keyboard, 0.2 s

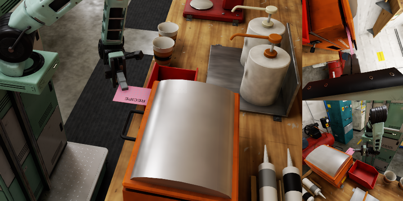R -77 678 783, 28 0 -96, 0 -100 0, 1. Camera 862, 0 68 73, 100 -1 0

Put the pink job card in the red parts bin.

> a26 w25 x1
